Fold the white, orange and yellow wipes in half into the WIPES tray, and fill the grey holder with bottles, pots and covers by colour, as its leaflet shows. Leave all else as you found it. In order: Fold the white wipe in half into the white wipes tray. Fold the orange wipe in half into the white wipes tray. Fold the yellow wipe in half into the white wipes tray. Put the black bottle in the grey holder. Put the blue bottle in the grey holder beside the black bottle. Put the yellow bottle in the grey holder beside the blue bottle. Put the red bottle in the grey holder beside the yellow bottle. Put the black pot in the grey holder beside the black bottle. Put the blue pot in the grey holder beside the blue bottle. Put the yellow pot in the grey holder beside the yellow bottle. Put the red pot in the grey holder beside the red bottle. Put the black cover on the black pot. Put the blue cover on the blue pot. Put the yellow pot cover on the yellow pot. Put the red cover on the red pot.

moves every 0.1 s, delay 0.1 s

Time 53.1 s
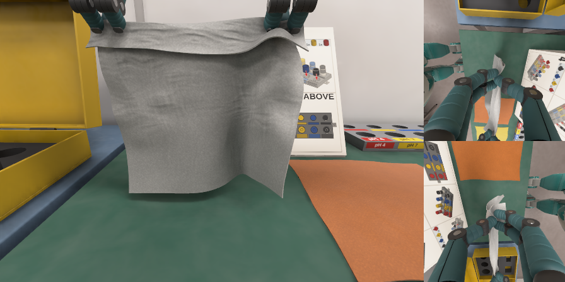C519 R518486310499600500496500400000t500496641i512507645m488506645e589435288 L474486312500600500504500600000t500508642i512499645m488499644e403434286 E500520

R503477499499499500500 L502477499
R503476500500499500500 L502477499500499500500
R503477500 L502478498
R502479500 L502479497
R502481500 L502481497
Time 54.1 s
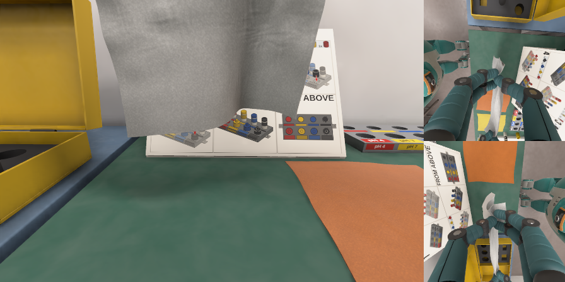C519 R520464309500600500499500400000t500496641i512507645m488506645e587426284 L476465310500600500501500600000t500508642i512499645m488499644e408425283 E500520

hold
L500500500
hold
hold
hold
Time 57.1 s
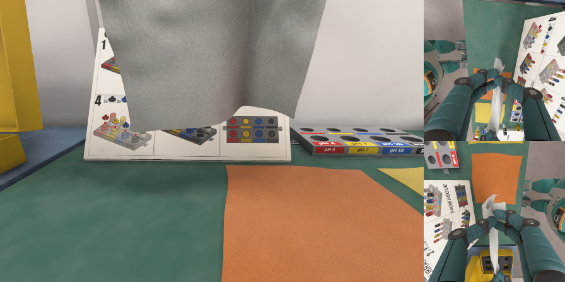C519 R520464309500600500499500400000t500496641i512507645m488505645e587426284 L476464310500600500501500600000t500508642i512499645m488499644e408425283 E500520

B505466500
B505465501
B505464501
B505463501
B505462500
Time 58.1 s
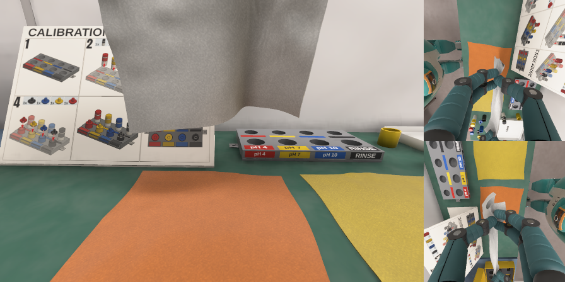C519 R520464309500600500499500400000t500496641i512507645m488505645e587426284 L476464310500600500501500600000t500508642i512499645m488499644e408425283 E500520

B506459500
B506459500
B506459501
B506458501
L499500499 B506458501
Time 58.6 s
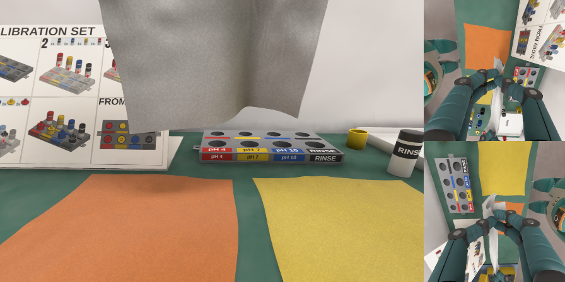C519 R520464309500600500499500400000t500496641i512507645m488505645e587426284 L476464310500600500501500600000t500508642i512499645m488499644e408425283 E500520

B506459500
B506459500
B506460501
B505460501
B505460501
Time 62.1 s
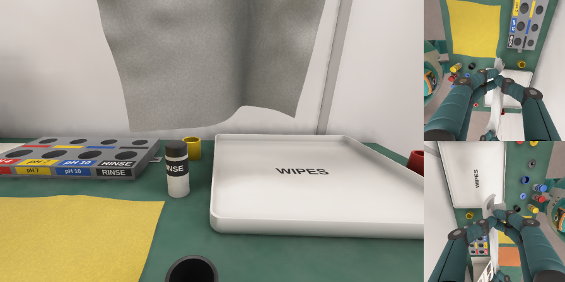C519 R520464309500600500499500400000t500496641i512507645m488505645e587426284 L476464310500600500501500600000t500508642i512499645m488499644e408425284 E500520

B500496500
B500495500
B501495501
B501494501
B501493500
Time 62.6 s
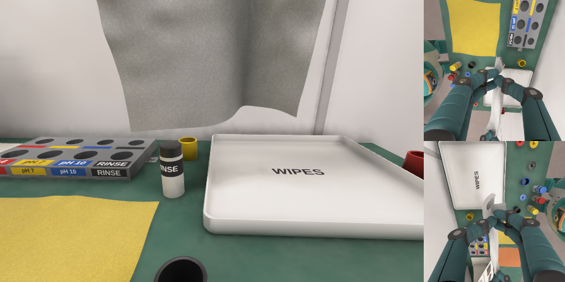C519 R520464309500600500499500400000t500496641i512507645m488505645e587426284 L476464310500600500501500600000t500508642i512499645m488499644e408425284 E500520

B501492500
B501492500
B501491500
B501491500
B502490500
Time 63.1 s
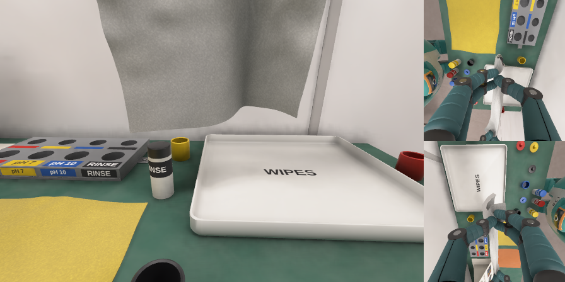C519 R520464309500600500499500400000t500496641i512507645m488505645e587426284 L476464310500600500501500600000t500508642i512499645m488499644e408425283 E500520

B502490500
B502490500
B501490500
B501489500
B501489500
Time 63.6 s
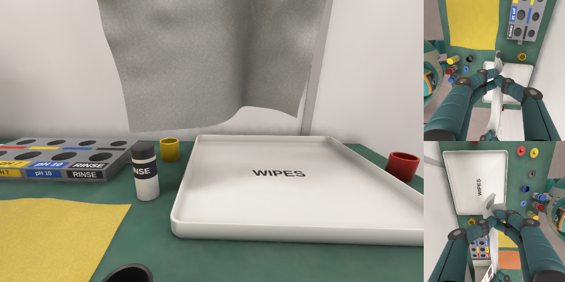C519 R520464309500600500499500400000t500496641i512507645m488505645e587426284 L476464310500600500501500600000t500508642i512499645m488499644e408425283 E500520

B502489500
B502489500
B502489501
B501490501
B501491500
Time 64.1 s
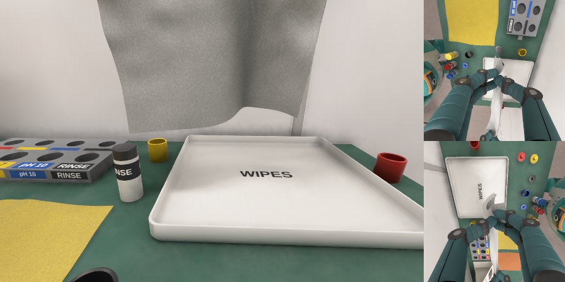C519 R520464309500600500499500400000t500496641i512507645m488505645e587426284 L476464310500600500501500600000t500508642i512499645m488499644e408425283 E500520

B501491500
B501491500
B501492500
B501492500
R500500500 B501493500
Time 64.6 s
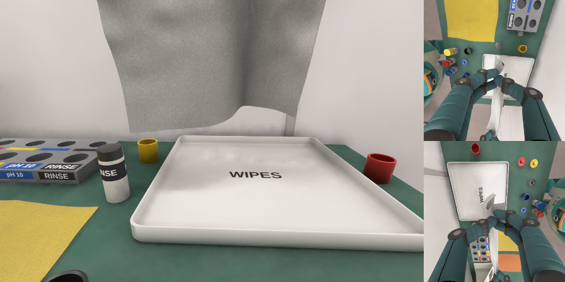C519 R520464309500600500499500400000t500496641i512507645m488505645e587426284 L476464310500600500501500600000t500508642i512499645m488499644e408425283 E500520

B501494500
B501495500
B501495500
B501496500
hold
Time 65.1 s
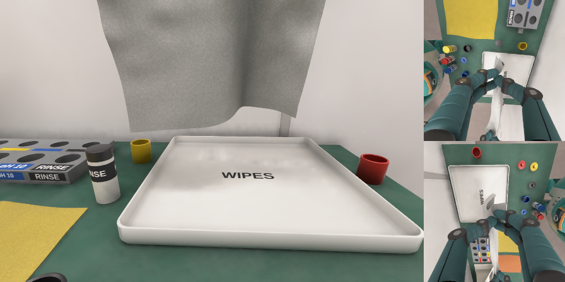C519 R520464309500600500499500400000t500496641i512507645m488505645e587426284 L476464310500600500501500600000t500508642i512499645m488499644e408425283 E500520

B500499500
hold
hold
hold
hold
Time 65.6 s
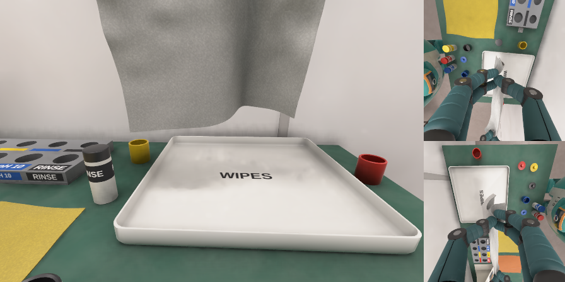C519 R520464309500600500499500400000t500496641i512507645m488505645e587426284 L476464310500600500501500600000t500508642i512499645m488499644e408425283 E500520

hold
L500500500
hold
hold
R500500500
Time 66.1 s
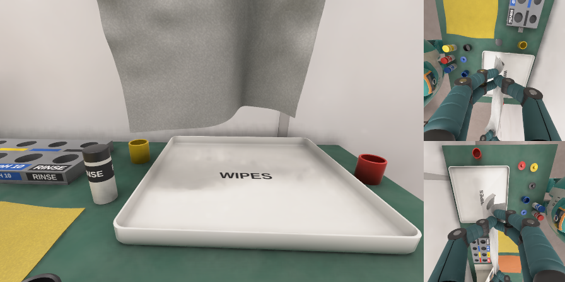C519 R520464309500600500499500400000t500496641i512507645m488505645e587426284 L476464310500600500501500600000t500508642i512499645m488499644e408425283 E500520

hold
hold
hold
hold
hold
hold
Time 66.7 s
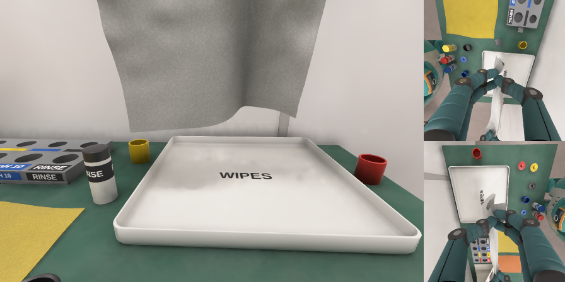C519 R520464309500600500499500400000t500496641i512507645m488505645e587426284 L476464310500600500501500600000t500508642i512499645m488499644e408425283 E500520

R500500500 L500500500
hold
hold
hold
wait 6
R504503501 L504502501
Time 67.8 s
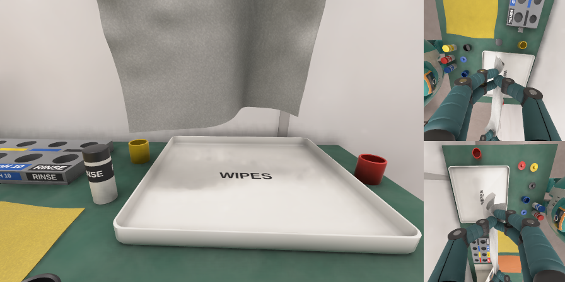C519 R520464309500600500499500400000t500496641i512507645m488505645e587426284 L476464310500600500501500600000t500508642i512499645m488499644e408425284 E500520

R509506502 L508505503500501500500
R512508503500501500500 L511507505
R513509503 L512507505
R513510504500501500500 L513507505
R513511504500501500500 L513508506500501500500
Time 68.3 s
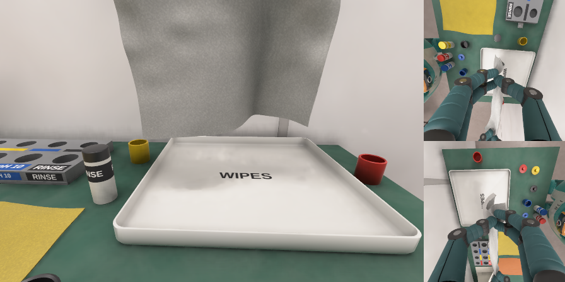C519 R525467311500600500498500400000t500496641i512507645m488505645e591428283 L481467312500600500502500600000t500508642i512499645m488499644e412425286 E500520

R514513505 L513510507
R514514506500501500500 L513511508500501500500
R513514506 L512511508
R512514507500501500500 L511512508
R511515508 L509513509500501500500
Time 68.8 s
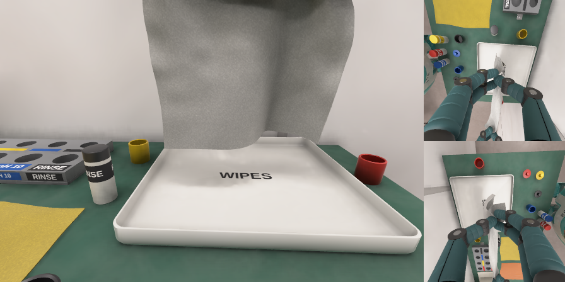C519 R532474313500600500497500400000t500496641i512507645m488505645e597432282 L488473316500600500504500600000t500508642i512499645m488499644e418428289 E500520

R510516508500501499500 L508514510
R509517508 L507514510
R507518509 L505514510
R505518509 L502516511
R504519510 L501517511
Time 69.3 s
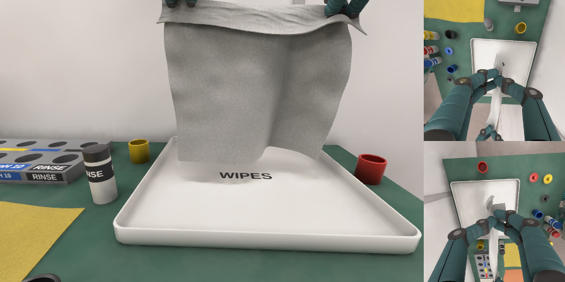C519 R536483318500600500495500400000t500496641i512507645m488505645e600437282 L492480321500600499505501600000t500508642i512499645m488499644e423432293 E500520

R503520511 L500517512
R503520512 L499517513
R502518513 L499515515
R502516514 L499513516
R502514517 L499511517
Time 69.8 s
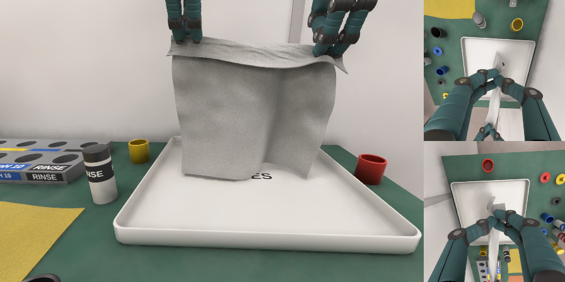C519 R537493324500600500496500400000t500496641i512507645m488505645e600442284 L493489328500600499505501600000t500508642i512499645m488499644e425437295 E500520

R502513518 L499510518
R502512518 L499510518
R502511518e493503505 L499510517
R502511516 L499510515501500500500
R502511515 L499510514
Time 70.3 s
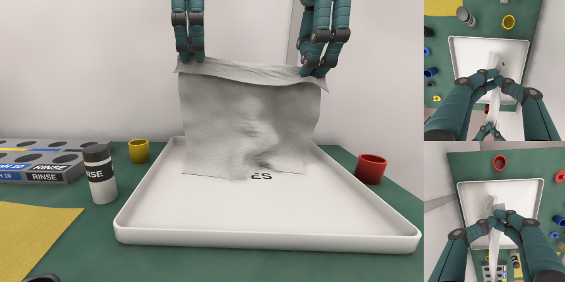C519 R538500334500600499496499400000t500496641i512507645m488505645e597445288 L494495336500600499505501600000t500508642i512499645m488499644e429441297 E500520

R502511514 L498510514
R502511513 L498509513
R502511512 L498509512
R501510511 L498508511
R501509510 L498507509
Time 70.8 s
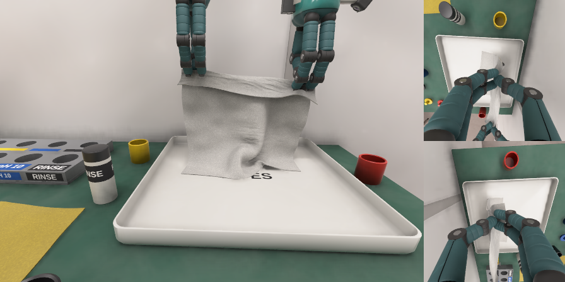C519 R538505340500600500496500400000t500496641i512507645m488505645e594448290 L494501343500600500505500600000t500508642i512499645m488499644e432445299 E500520

R502507508 L499506508
R502505505
L498501502
hold
hold
hold
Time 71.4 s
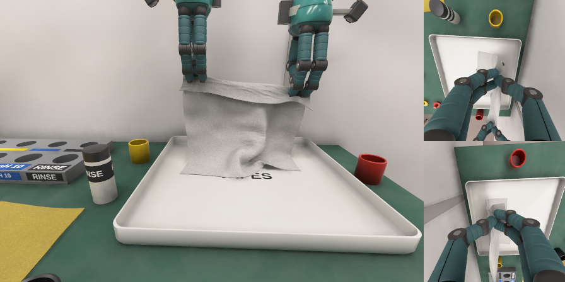C519 R538508343500600500496500400000t500496641i512507645m488505645e592450291 L494503345500600500505500600000t500508642i512499645m488499644e434446300 E500520

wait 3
R501492497 L498492497
R501485493 L497484493
R501480489 L497479490
R501479487 L497478487
R502478485 L497478485
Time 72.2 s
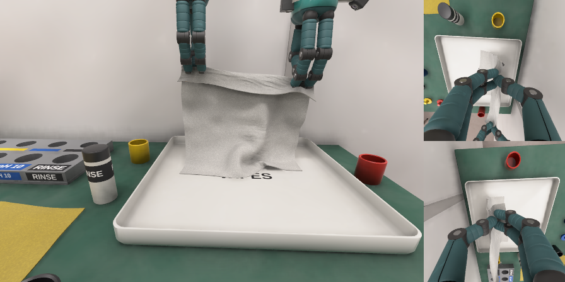C519 R538503341500600500496500400000t500496641i512507645m488505645e593448290 L494498343500600500505500600000t500508642i512499645m488499644e433444299 E500520

R501479483 L496478483
R501481480 L496480480e489484493
R501483478 L495483478
R502487475 L495487475
R502491472 L495490472
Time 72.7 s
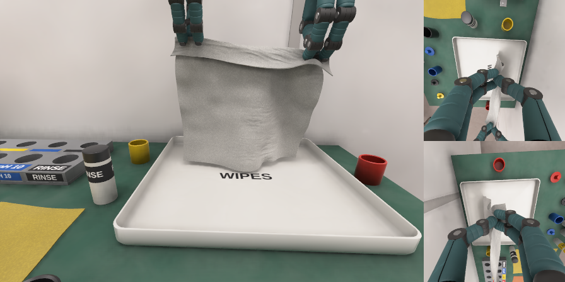C519 R538493331500600500496500400000t500496641i512507645m488505645e597442286 L493488333500600500506500600000t500508642i512499645m488499644e428437296 E500520

R502493470 L495492470
R502494468 L494493468
R502496467 L494495468
R502498468e512493489 L494497469
R502500471 L494500471
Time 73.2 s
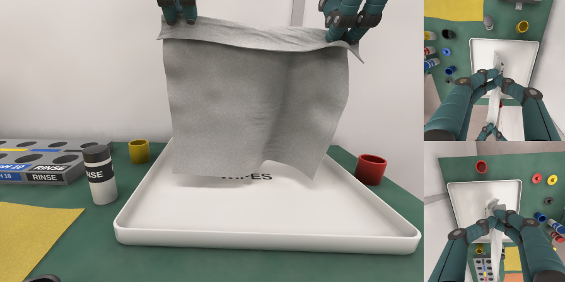C519 R537489315500600501496501400000t500496641i512507645m488506645e603440281 L492484317501600501506499600000t500508642i512499645m488499644e421433293 E500520

R502502473 L494501473
R502505474499501500500 L494504475499499501500
R503504476 L495503477
R503504479 L495504480
R503504483 L495504483
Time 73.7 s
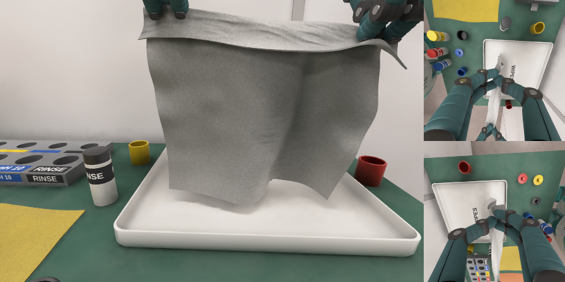C519 R537490301499600500495500400000t500496641i512507645m488506645e608438277 L491486303501600500506500600000t500508642i512499645m488499644e416432290 E500520

R503503490 L495502490
hold
Ri500480489
hold
hold
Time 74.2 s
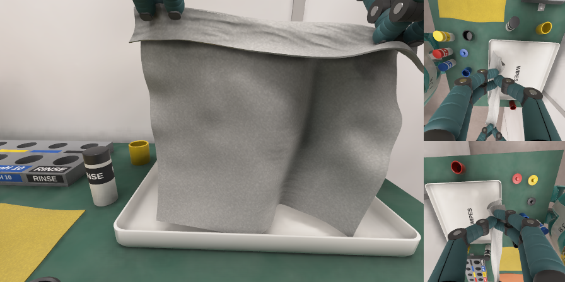C519 R536491297499600500495500400000t500496641i512507645m488506645e609438276 L491487299501600500506500600000t500508642i512499645m488499644e415431290 E500520

hold
hold
hold
Rt500521487
hold
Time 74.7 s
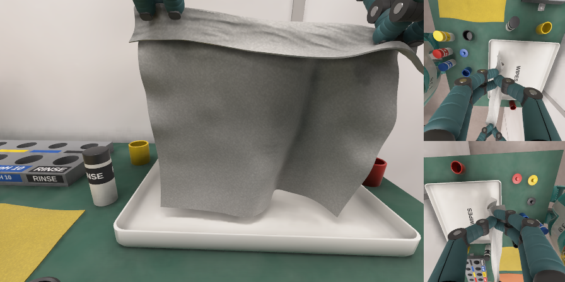C519 R536491297499600500495500400000t500495641i512507645m488506645e609438276 L491487299501600500506500600000t500508642i512499645m488499644e415431290 E500520

hold
hold
hold
hold
R502504503 L497502503
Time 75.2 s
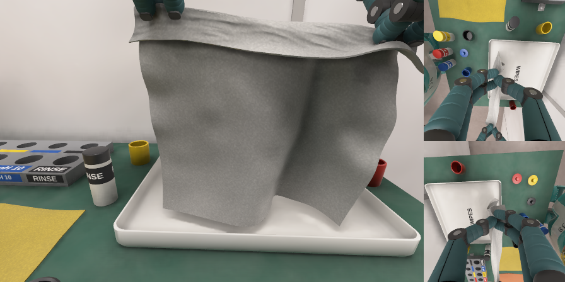C519 R536491297499600500495500400000t500495641i512507645m488506645e609438276 L491487299501600500506500600000t500508642i512499645m488499644e415431290 E500520

R501506507 L498505507
R500508510 L499507510
R500508511 L500507511
R501509511 L500508512
R501509512 L499509513
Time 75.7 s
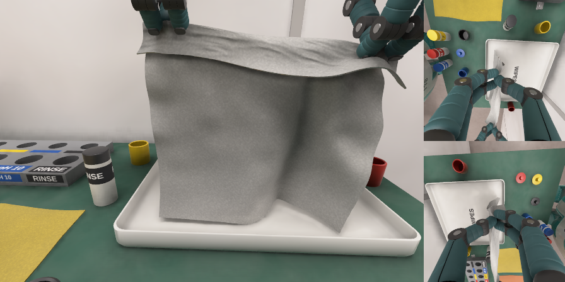C519 R536494300499600500495500400000t500495641i512507645m488506645e607440278 L491489302500600500505500600000t500508642i512499645m488499644e417433291 E500520

R501511513 L498510514
R502512514 L499511514
R502512515 L499511515
R502512516e497504504 L499512515
R502513516e496503505 L499512516e503505502
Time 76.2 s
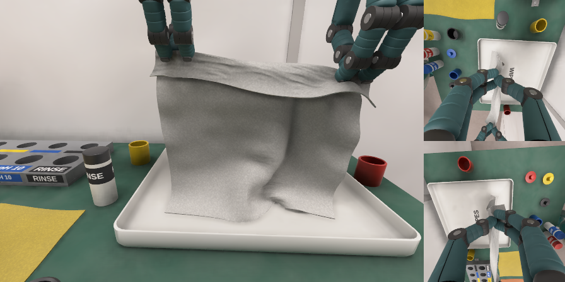C519 R536500307499600500495500400000t500496641i512507645m488506645e606444280 L492495310500600500505500600000t500508642i512499645m488499644e418437293 E500520

R502513517 L498512517
R502512518 L499511518
R502514518 L499514519
R501515518 L499514519
R501515519 L498513519
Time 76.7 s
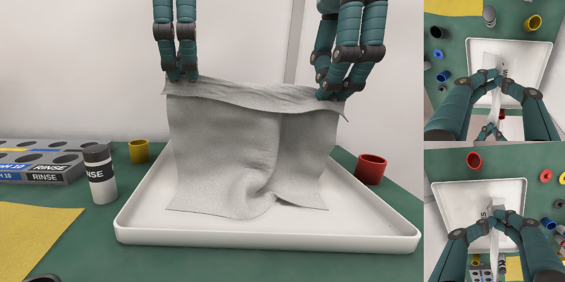C519 R537506317499600500495500400000t500496641i512507645m488506645e604446283 L492501319500600500505500600000t500508642i512499645m488499644e420441296 E500520

R502514519 L498512519
R502512519 L499511520
R502511520 L499510520
R502509520 L499508520
R502507520 L498507520
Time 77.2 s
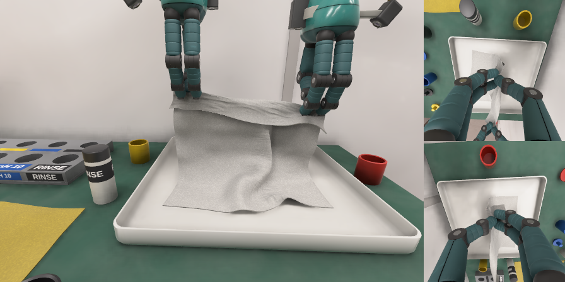C519 R537513327499600500495500400000t500496641i512507645m488506645e600451287 L492508329500600500505500600000t500508642i512499645m488499644e424445298 E500520

R502506520 L498506520
R502506519 L498505520
R502505519 L499504520
R502504519 L499503520
R502504518500500499500 L498502519
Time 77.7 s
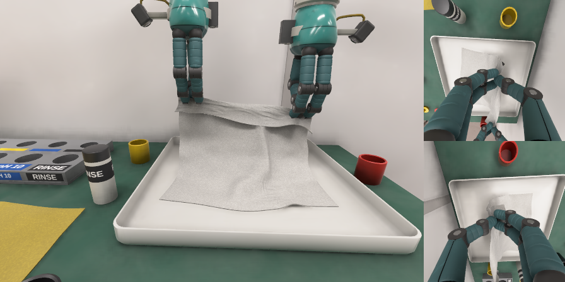C519 R537516337499600500495500400000t500496641i512507645m488506645e595454290 L493511339500600500505500600000t500508642i512499645m488499644e429449299 E500520

R502504518 L498502518
R501503517 L499502517
R502502516 L499501517
R502501514 L498500515
R502501513 L498500513
